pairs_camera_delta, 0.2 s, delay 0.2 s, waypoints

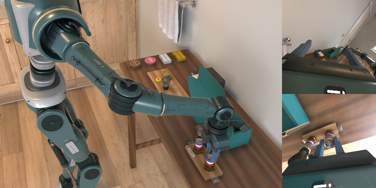R 243 205 1138, -1 77 64, 21 62 -75, 31. L -104 -581 1427, 89 34 -32, -43 37 -82, 110. Base. Camera 962, -1 -78 -63

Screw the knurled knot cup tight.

R: position x=+0 y=+0 z=-1 rotation rx=-0.4 ry=+21.0 rz=+17.8 grip=+10 | L: position x=+0 y=-1 z=-1 | base forward=-1 left=+0 turn_left=+0.0
